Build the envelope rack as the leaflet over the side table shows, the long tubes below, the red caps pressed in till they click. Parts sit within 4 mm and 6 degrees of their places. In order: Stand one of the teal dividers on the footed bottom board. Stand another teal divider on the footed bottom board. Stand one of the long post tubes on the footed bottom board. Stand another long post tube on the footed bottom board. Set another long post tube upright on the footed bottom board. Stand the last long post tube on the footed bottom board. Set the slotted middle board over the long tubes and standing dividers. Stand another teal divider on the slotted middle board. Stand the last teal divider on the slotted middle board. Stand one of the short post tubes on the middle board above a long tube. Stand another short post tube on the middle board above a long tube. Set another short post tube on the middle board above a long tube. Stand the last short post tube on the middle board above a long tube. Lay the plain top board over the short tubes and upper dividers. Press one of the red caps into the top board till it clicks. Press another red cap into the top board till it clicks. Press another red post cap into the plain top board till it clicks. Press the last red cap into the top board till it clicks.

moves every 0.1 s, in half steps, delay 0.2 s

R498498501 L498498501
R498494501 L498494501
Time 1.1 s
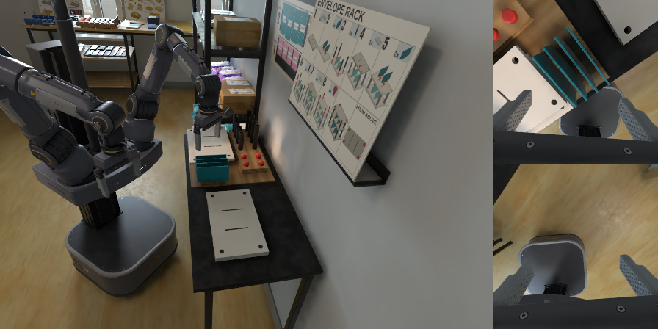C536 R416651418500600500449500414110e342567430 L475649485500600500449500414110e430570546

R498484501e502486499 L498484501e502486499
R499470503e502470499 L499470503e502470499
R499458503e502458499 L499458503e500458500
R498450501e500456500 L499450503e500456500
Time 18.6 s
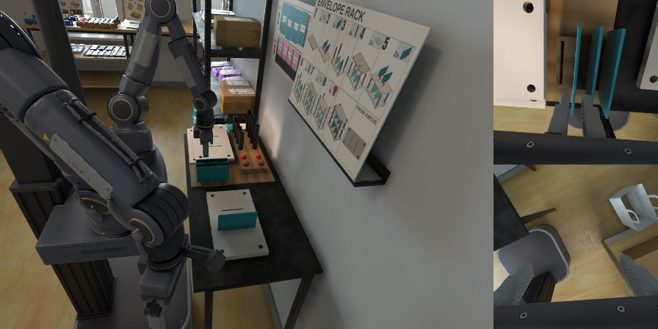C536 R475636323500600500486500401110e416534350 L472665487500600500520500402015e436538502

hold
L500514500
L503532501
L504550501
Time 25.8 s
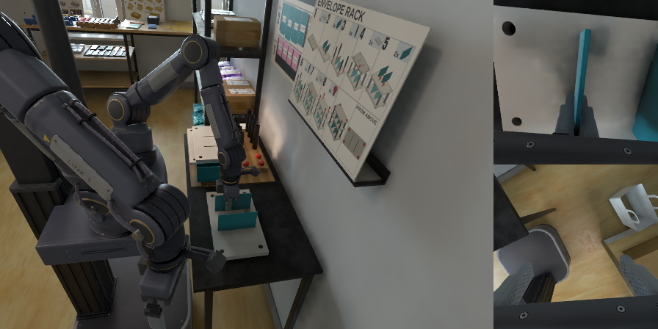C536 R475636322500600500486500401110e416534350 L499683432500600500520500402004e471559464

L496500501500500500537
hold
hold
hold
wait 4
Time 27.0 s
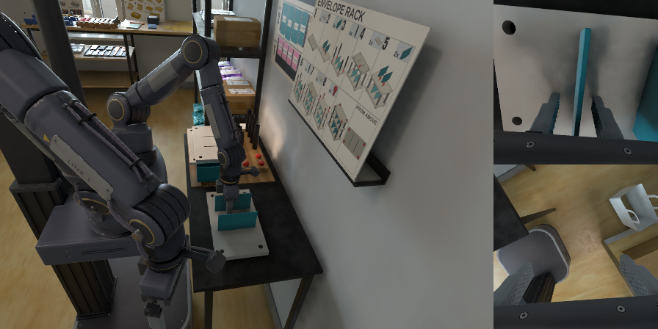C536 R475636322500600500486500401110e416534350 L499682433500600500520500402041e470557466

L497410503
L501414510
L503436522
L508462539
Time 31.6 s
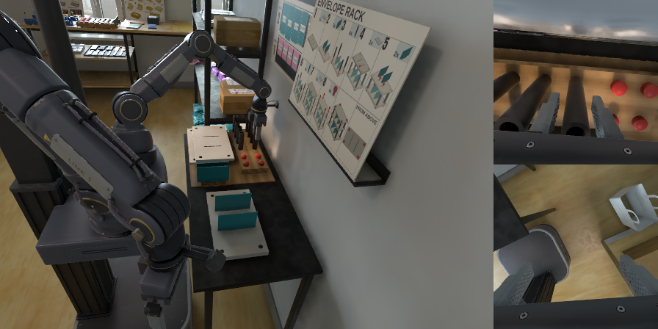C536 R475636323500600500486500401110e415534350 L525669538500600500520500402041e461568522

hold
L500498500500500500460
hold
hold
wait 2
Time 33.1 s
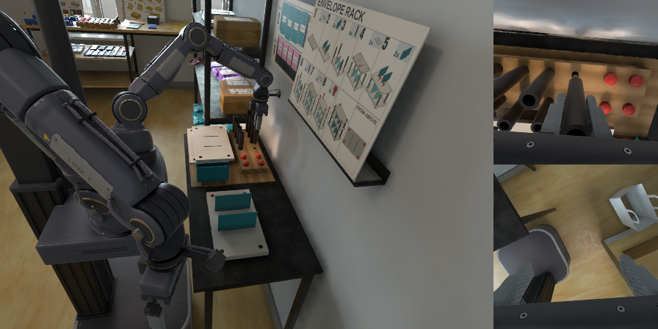C536 R475636323500600500486500401110e415534350 L525654537500600500520500402025e457561519

L489474413
L489476401
L488478392
L488480392
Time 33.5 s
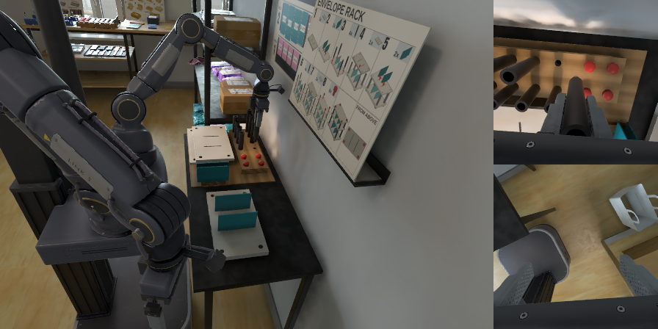C536 R475636323500600500486500401110e415534350 L524646524500600500520500402025e453554514

L488482392
L487480393
L487480393e499486471
L488480392
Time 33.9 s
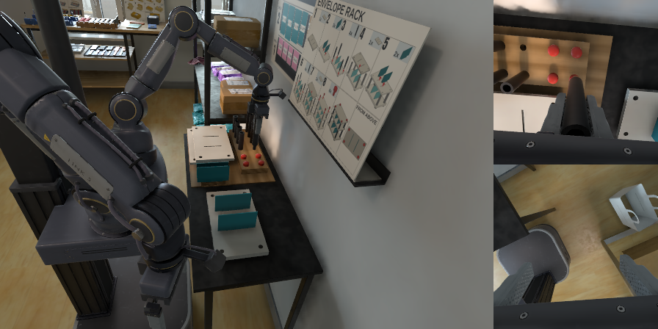C536 R475636323500600500486500401110e416534350 L522641500500600500520500402025e452548505

L492482391
L495482392
L497480394
L501480392
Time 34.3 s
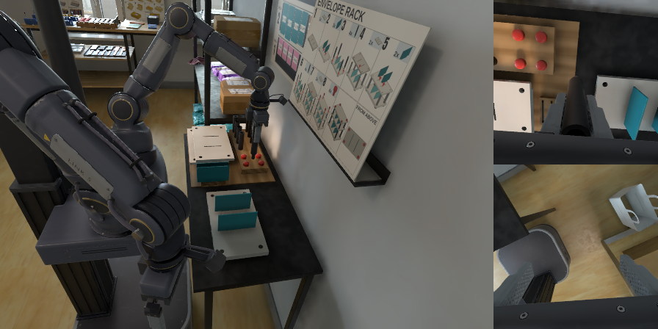C536 R475636323500600500486500401110e416533350 L520637477500600500520500402025e452545498

L504482394
L507482391
L506486393
L505490391
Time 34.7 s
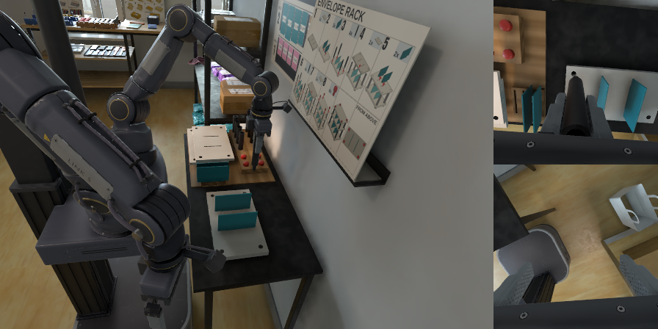C536 R475636322500600500486500401110e416534350 L520634454500600500520501402025e456545487

L506494393
L506498395
L506502393
L505506399
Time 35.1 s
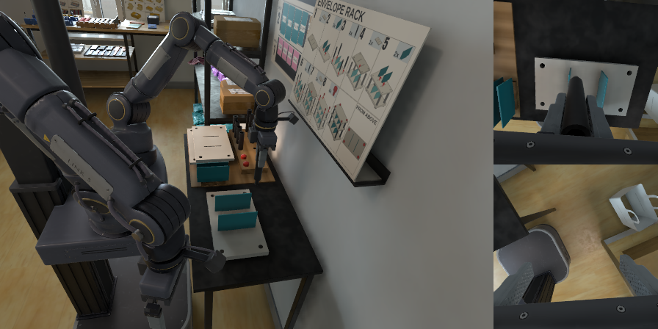C536 R475636322500600500486500401110e416534350 L522632431500600500520501402025e462548474

L505520404
L505542406
L504556421
L501562439
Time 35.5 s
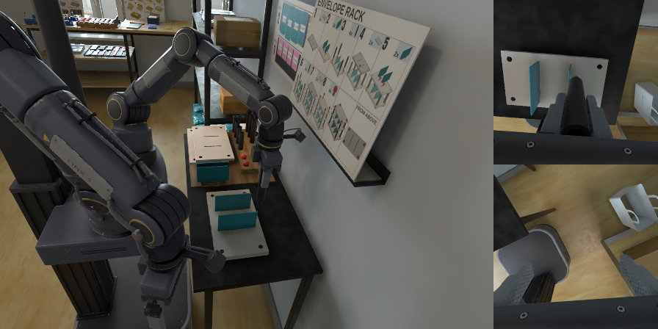C536 R475636322500600500486500401110e416534350 L523634408500600501520501402025e467556458

L500556462
L501544483
L499528496
hold
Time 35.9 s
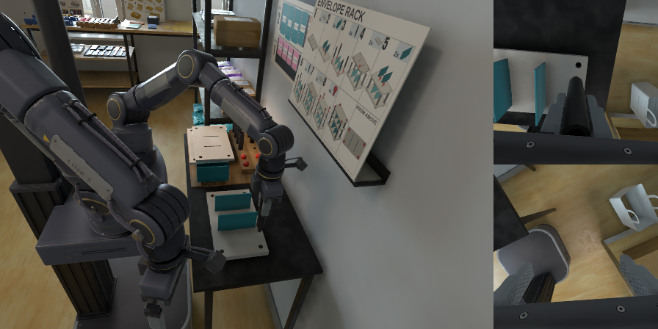C536 R475636322500600500486500401110e415534350 L524647394500600501520501402025e471565447

hold
hold
hold
hold
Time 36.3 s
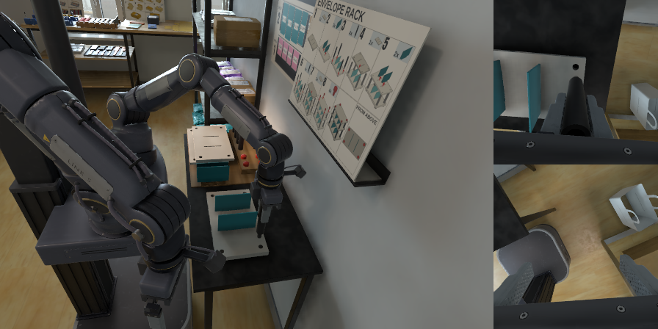C536 R475636322500600500486500401110e415534350 L524650393500600500520500402025e472567446

L497498505
hold
hold
L498498501
hold
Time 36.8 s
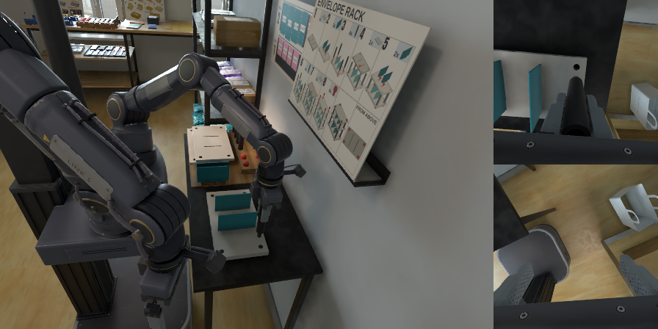C536 R475636322500600500486500401110e415534350 L524650394500600500520500402025e472567446

L498500501500500500506
L503516503
L509534503
L512544505
L509548503
L505538503e515524501
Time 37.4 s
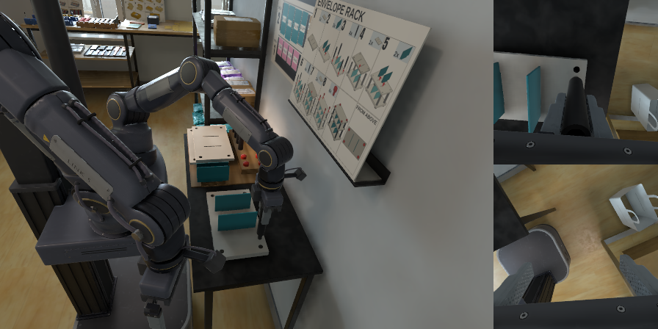C536 R475636322500600500486500401110e415534350 L526656394500600500520500402025e474571445

L501528502
L499524503
L498526501
L498528501
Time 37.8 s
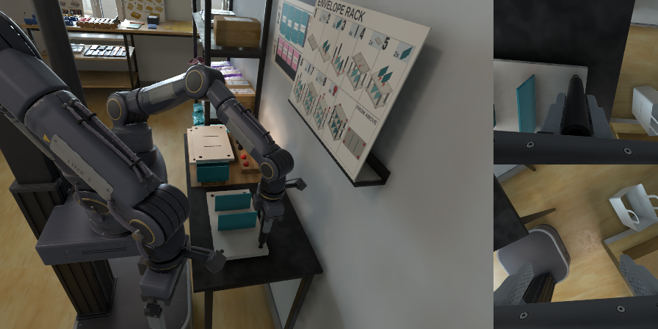C536 R475636322500600500486500401110e416533350 L527664394500600500520500402025e476575445

L498528501
L498516501
L499504503
L499498503499500498506
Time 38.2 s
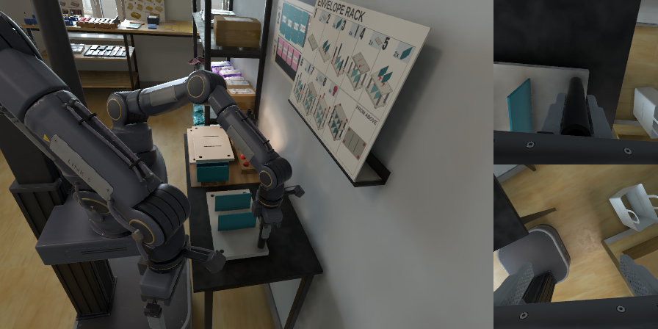C536 R475636322500600500486500401110e416533350 L527670394500600500520500402025e477578444

hold
hold
hold
hold
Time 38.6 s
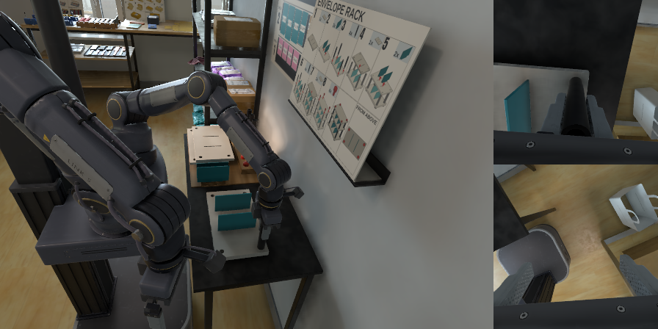C536 R475636322500600500486500401110e416533350 L527670394500600500520500402025e477577444

L498498501500500500515
hold
hold
hold
L499488503
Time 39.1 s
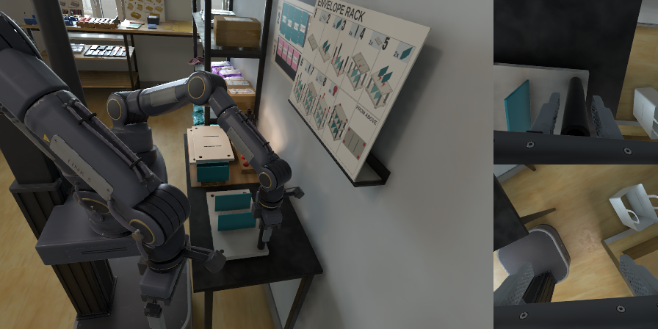C536 R475636322500600500486500401110e416533350 L527670394500600500520500402040e477578444

L499468503
L498440501
L496416501
L497406503
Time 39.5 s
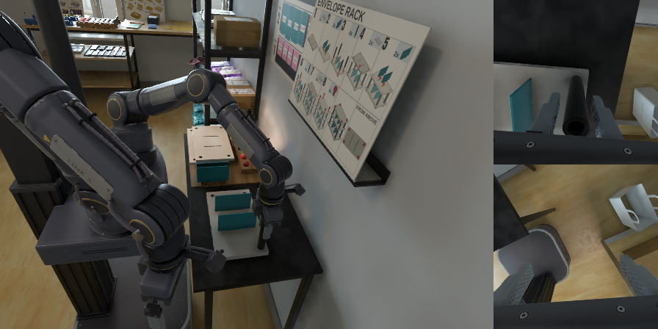C536 R475636322500600500486500401110e416533350 L527664394500600500520500402040e476574445

L498406507
L495430518
L493458532
L492482555
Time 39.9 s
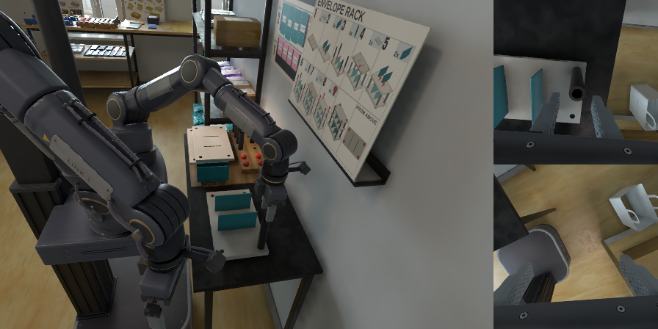C536 R475636322500600500486500401110e416533350 L527647395500600500520500402040e473568447

L490494581
L486498601
L486498607
L486500612
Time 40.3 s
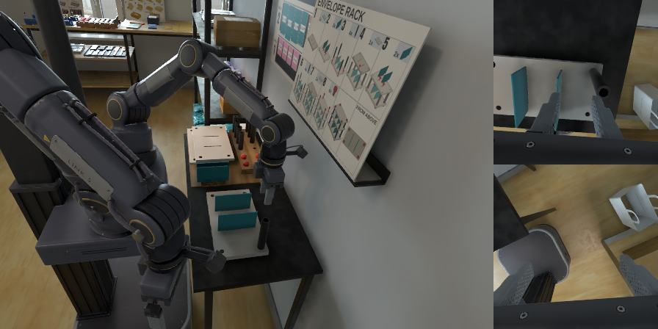C536 R475636322500600500486500401110e416533350 L525643411500600500520500402040e469558460

L485500610
L485500610e478476574
L485500610e477482573
L486500612
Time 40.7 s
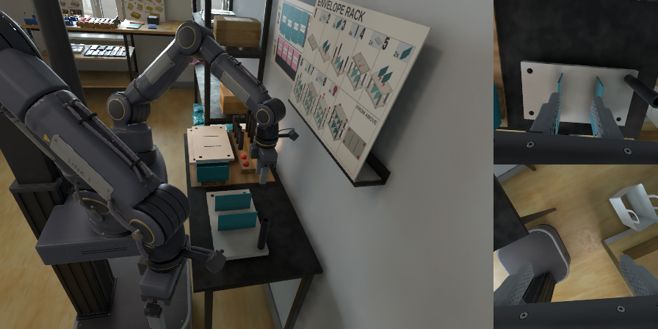C536 R475636322500600500486500401110e416533350 L523643435500600500520500402040e465551476

L485498610
L486498607
L489500611500498500500
L492500612
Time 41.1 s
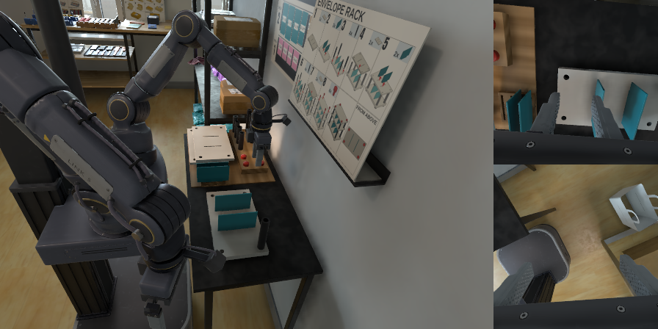C536 R475636322500600500486500401110e416534350 L520643458500600500520500402040e458547490

L494500611
L496500611
L500500609
L501500609
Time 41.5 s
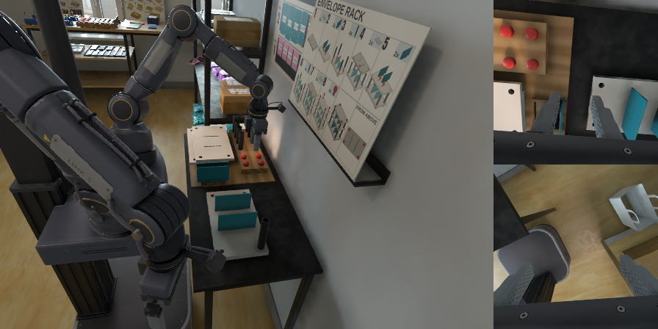C536 R475636322500600500486500401110e416534350 L519644482500600500521500402040e453547500

L502500611
L503498613
L502500611
L502500611
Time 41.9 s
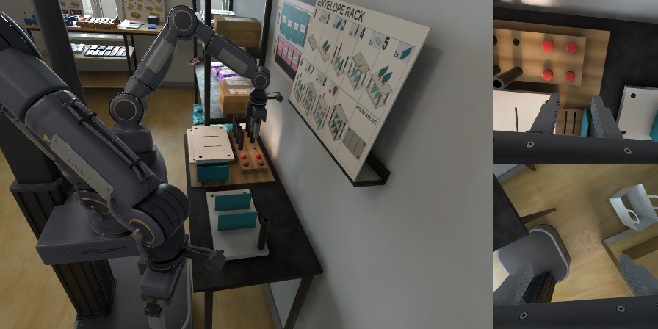C536 R475636323500600500486500401110e416534350 L520644506500600500521500402040e451549509

L503500608
L503500608
L501500609
L502504604
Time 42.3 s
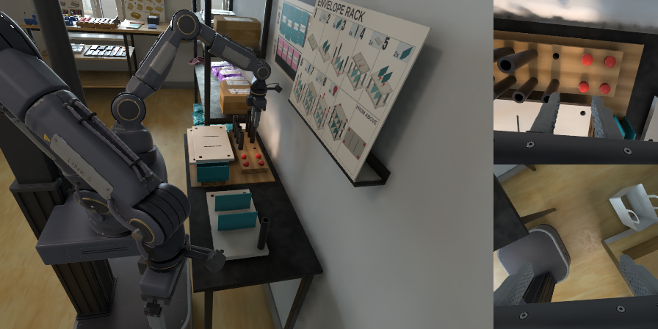C536 R475636323500600500486500401110e416534350 L521644530500600499521499402040e451553516

L504510589
L502518566
L500524540
L499520515
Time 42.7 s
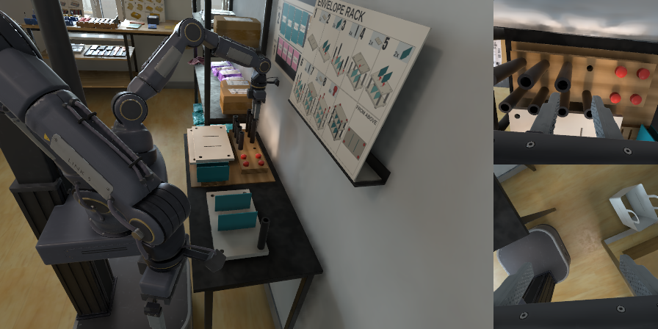C536 R475636323500600500486500401110e415534350 L522647549500600499521499402040e454561523

L497510505
hold
hold
L499498498
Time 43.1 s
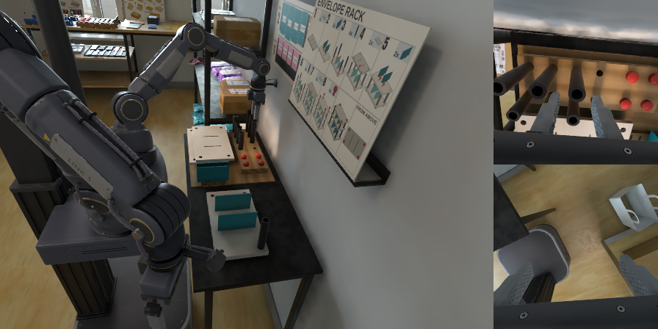C536 R475636323500600500486500401110e415534350 L522650551500600500521500402040e454562524

hold
hold
L499498496
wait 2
L499498498
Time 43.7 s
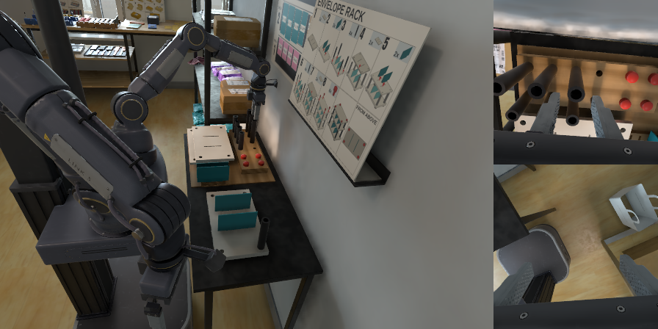C536 R475636323500600500486500401110e415534350 L522650551500600500521500402040e454562524

hold
L497500499
L498514501
L498528501
L498546501e509522514
